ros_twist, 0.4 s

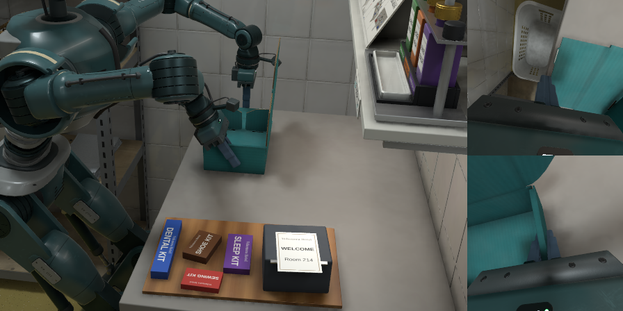R 432 8 833, 56 1 -83, 1 -100 0, 9. L 414 401 812, 0 0 -100, 2 -100 0, 0. Base. Camera 586 -1295 1555, -11 87 -48, 99 13 2

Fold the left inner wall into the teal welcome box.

right_twist: {linear: {x: 0.000, y: 0.000, z: 0.000}, angular: {x: 0.00, y: 0.00, z: 0.00}}
right_gripper: {position: 0.000}
left_twist: {linear: {x: 0.002, y: -0.001, z: 0.051}, angular: {x: -0.62, y: -0.01, z: 0.00}}
left_gripper: {position: 0.000}
cmd_vel: {linear: {x: 0.000, y: 0.000}, angular: {z: 0.000}}
